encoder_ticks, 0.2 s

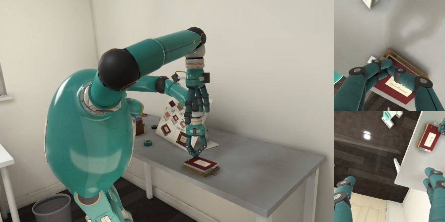R joints 89 110 -57 121 117 -99 -9, 310 -384 325, 0 0 -100, 68 73 1, 126, tips 0 -75 146, 12 74 147, -12 74 147. L joints 93 15 -83 78 -94 79 52, 416 -96 53, -1 0 -100, 86 -50 0, 0, tips 0 5 143, 12 -3 144, -12 -9 146. Torso joints 479. Base. Camera 9 -1142 539, 25 94 -24, 96 -27 -6
3060,3294,1399,3427,3379,921,1940,126,0,-75,146,12,74,147,-12,74,147,3108,2217,1102,2937,974,2943,2641,0,0,5,143,12,-3,144,-12,-9,146,479,0,0,2048

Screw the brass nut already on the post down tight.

3061,3294,1400,3426,3380,920,1940,126,0,-75,146,12,74,147,-12,74,147,3110,2214,1091,2932,978,2935,2316,0,0,-12,133,12,8,138,-12,10,137,478,0,0,2048
